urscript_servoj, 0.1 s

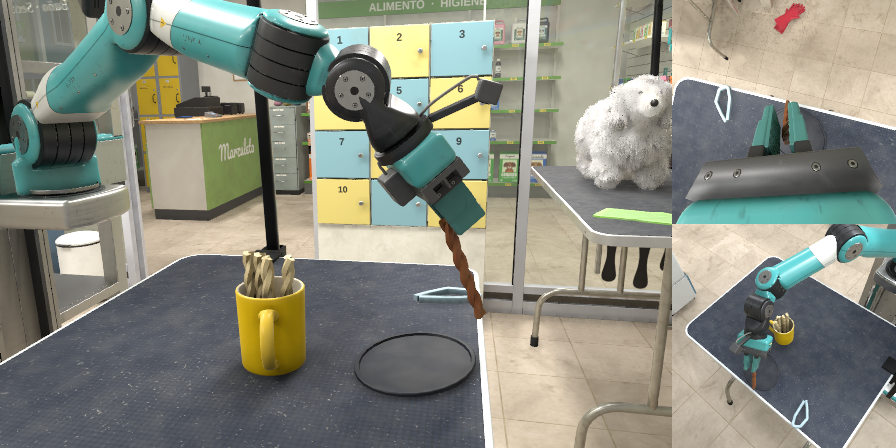R joints 26 58 56 -34 32 159, 900 -275 176, 58 25 -78, 38 -92 -1, 14. Torso joints 642. Camera 897 -882 308, -22 95 -23, 97 22 -2
servoj([0.4456, 1.0180, 0.9850, -0.5893, 0.5614, 2.7724])
rq_move(217)
set_torso([0.642])

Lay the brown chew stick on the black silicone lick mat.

servoj([0.4416, 1.0376, 0.9960, -0.5751, 0.5233, 2.7545])
rq_move(223)
